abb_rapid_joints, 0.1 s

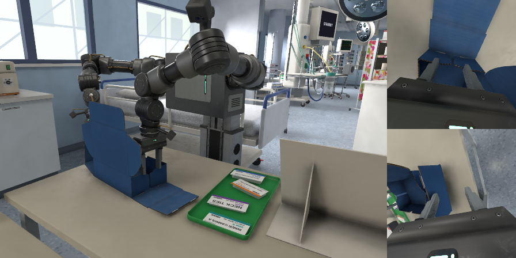R joints 98 56 -115 121 -44 -5 -27, 478 -253 90, 22 42 -88, 0 -90 -43, 63. L joints 104 14 -118 108 -63 6 92, 476 113 86, 0 0 -100, 100 0 0, 59. Torso joints 710. Base. Camera 1013 764 459, -73 -63 -27, -65 76 2
T_ROB_R: MoveAbsJ [98.3,56.4,-115.3,121.3,-43.7,-4.9,-26.7], vmax, fine, tool0;
T_ROB_R: g_MoveTo 63.0;
T_ROB_L: MoveAbsJ [104.0,13.8,-117.5,108.1,-62.9,5.8,92.5], vmax, fine, tool0;
T_ROB_L: g_MoveTo 59.3;
Set_torso [710.3];
Set_base [0.0,0.0,0.0];

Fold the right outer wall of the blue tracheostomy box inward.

T_ROB_R: MoveAbsJ [102.0,46.6,-115.3,125.3,-49.1,-11.2,-13.9], vmax, fine, tool0;
T_ROB_R: g_MoveTo 87.6;
T_ROB_L: MoveAbsJ [103.3,13.7,-117.9,107.5,-62.5,5.5,92.0], vmax, fine, tool0;
T_ROB_L: g_MoveTo 59.9;
